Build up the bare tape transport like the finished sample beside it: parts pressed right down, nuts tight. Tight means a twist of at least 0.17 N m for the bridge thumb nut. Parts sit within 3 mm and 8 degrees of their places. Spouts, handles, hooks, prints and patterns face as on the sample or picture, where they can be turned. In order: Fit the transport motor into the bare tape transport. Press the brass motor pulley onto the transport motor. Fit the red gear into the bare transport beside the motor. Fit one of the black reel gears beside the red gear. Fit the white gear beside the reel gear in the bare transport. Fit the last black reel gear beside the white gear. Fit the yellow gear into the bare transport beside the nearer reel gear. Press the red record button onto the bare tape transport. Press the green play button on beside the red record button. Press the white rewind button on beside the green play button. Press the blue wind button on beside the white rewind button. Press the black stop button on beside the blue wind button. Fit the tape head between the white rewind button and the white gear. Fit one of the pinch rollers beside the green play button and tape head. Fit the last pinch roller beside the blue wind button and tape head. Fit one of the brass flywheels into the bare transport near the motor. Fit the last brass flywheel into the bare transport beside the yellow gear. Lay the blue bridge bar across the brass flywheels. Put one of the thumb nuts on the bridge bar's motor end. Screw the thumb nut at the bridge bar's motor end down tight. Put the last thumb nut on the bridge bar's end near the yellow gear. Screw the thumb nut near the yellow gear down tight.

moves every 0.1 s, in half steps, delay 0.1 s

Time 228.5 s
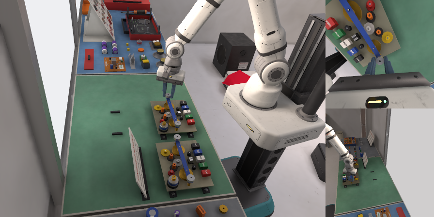C539 R519667480500600500406500533023e571531479

R500502500502608499500
R500502500502608499500
R500502500503602501500
R500502500501564502500
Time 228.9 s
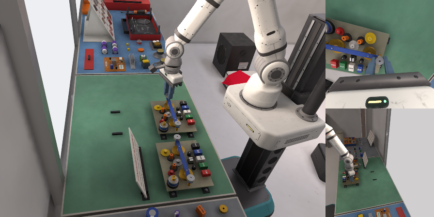C539 R519667480500600500459500591023e571531479

R500502500500522500500
hold
R500502500500500500500
R500502500500500500514
hold
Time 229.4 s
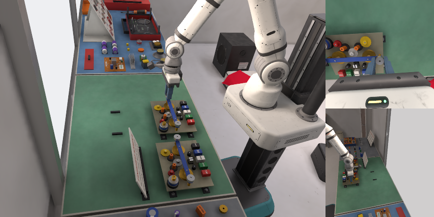C539 R519667480500600500477500597023e571531479

hold
hold
hold
hold
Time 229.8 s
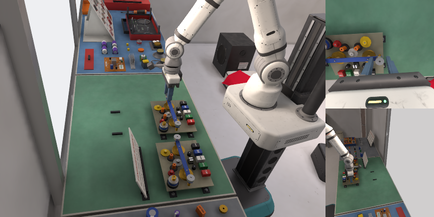C539 R519668480500600500477500597037e570531479

R500498500500492500500
R500498500500454500500
R500500500500414500500
R500500500500394500500
